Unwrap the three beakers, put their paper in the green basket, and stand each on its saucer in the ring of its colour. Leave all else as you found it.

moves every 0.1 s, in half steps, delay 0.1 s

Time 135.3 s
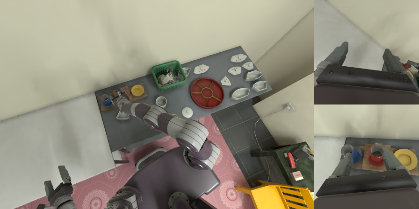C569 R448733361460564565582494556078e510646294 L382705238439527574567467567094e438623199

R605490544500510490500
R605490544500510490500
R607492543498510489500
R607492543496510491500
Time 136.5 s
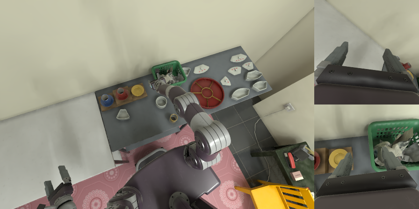C569 R511732388484573567593488535078e538639305 L383705238439527574567467567094e437623199

R516502504498504500500
hold
hold
hold
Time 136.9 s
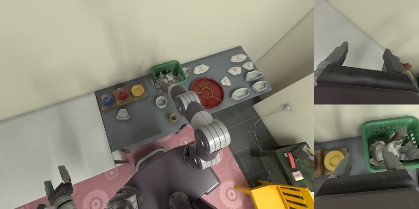C569 R512732389486573567594488533078e538639306 L382705238439527574567467567094e438623199

hold
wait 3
R497516512502500500467
R494534525
R493544531
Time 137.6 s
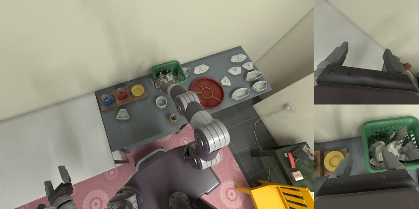C569 R512735391486573567594488533049e538644309 L383705237439527574567467567094e438623199

R493544529
R498542520
R500540510
R503536503
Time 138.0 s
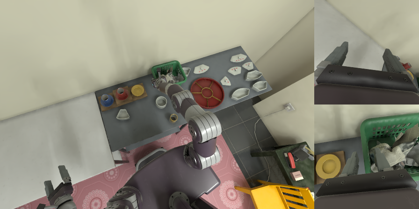C569 R510745397486573567594488533045e536653313 L382705238439527574567467567094e438623199

R504532501
R502518498
hold
hold
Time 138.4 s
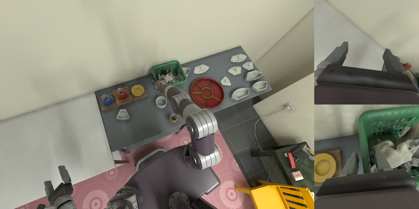C569 R511751397486573567594488533045e536658313 L383705238439527574567467567094e438623199

hold
R502500500
R502500500
hold
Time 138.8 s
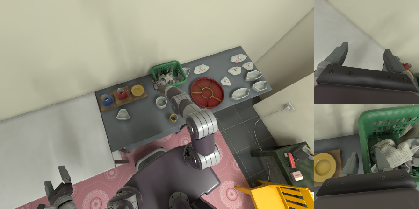C569 R511751397486573567594488533045e536658313 L382705238439527574567467567094e438623199

hold
hold
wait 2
R502498498500500500497
hold
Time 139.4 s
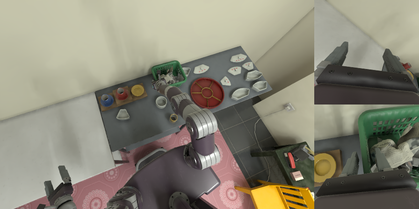C569 R511751397486573567594488533042e536658313 L382705238439527574567467567094e438623199

R500498498500500500497
hold
R502498498500500500497
hold
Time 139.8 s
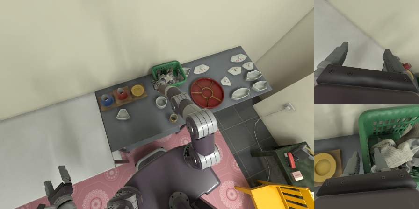C569 R511751397486573567594488533036e536658313 L382705238439527574567467567094e438623199

R502498500500500500497
hold
R500498498500500500497
hold
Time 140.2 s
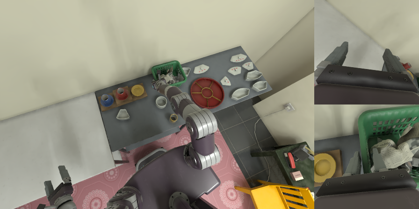C569 R511751397486573567594488533030e536658314 L383705238439527574567467567094e438623199

R502498498500500500497
hold
R502500498500500502497
hold
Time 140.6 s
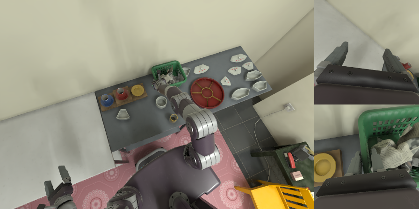C569 R511751397485573567594488533024e536658313 L382705238439527574567467567094e438623199

R502498500500500500497
hold
R500498498502500500497
hold
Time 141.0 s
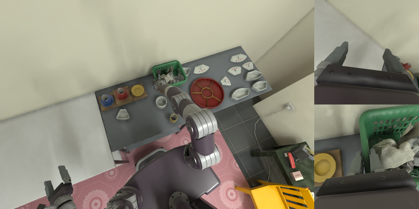C569 R511751397485573567594488533020e536658313 L382705238439527574567467567094e438623199

R502498498500500500500
R502498498
R495498495
R482498488
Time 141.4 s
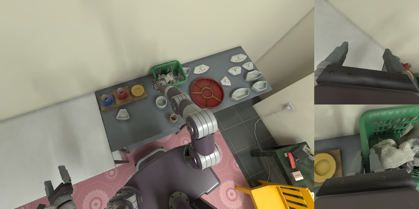C569 R510751397485573567594488533020e536658313 L383705238439527574567467567094e438623199

R473498484
R467498482
R467498482
R468498480
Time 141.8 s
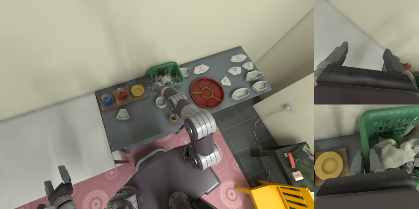C569 R503751393486573567594488533020e532656313 L382705238439527574567467567094e438623199

R469498481
R471498483
R478498487
R490498492
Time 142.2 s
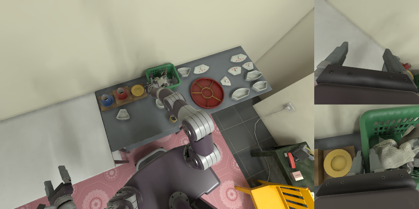C569 R497751390486573567594488533020e527655312 L382705238439527574567467567094e438623199

hold
hold
hold
R502498498500500500525
hold
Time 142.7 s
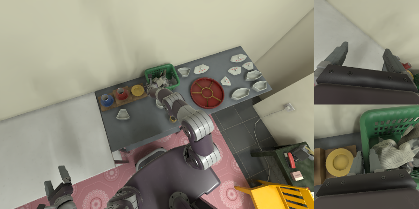C569 R497751389486573567594488533023e527655312 L382705238439527574567467567094e438623199

hold
hold
R503486495
R505458487
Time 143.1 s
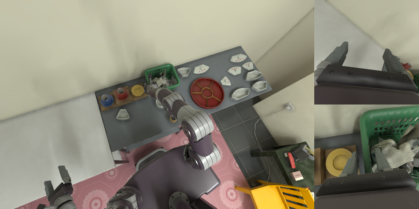C569 R497750389486573567594488533045e527654311 L382705238439527574567467567094e438623199

R509434477500498498500
R519424469501494496500
R535430461502490492500
R557448449505484487500
